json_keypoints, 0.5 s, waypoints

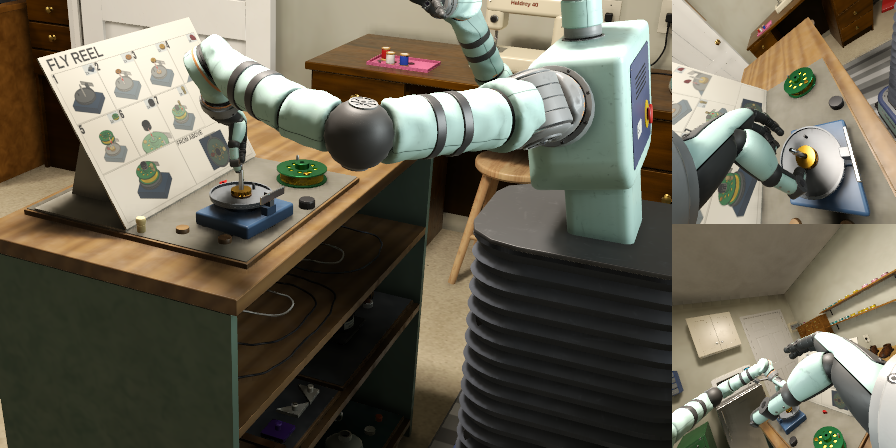R 384 -82 332, -33 93 -14, 85 36 40, 81, tips 13 -10 103, 18 89 104, 3 90 105. L 538 319 111, -11 5 -99, -41 91 9, 36, tips 14 -8 98, 14 -75 100, 4 -38 75. Camera -154 1488 601, 37 -84 -40, -91 -42 3
{"right": {"points": [423.1, -194.3, 348.6, 341.0, -100.2, 311.9, 426.1, -64.3, 351.8], "thumb": [12.6, -10.3, 103.3], "index": [17.8, 89.0, 104.3], "middle": [3.4, 89.6, 105.3]}, "left": {"points": [551.1, 313.0, 229.9, 526.6, 344.4, 113.3, 549.8, 293.7, 108.2], "thumb": [13.9, -7.5, 97.9], "index": [13.7, -74.6, 100.3], "middle": [4.4, -37.6, 75.3]}}

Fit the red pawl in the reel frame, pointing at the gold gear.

{"right": {"points": [423.1, -194.3, 348.5, 341.1, -100.2, 311.8, 426.2, -64.3, 351.8]}, "left": {"points": [551.5, 313.1, 230.4, 517.7, 364.7, 115.8, 559.4, 273.6, 106.6], "thumb": [13.3, 10.4, 103.7], "index": [19.9, -89.5, 104.5], "middle": [5.6, -89.8, 105.2]}}
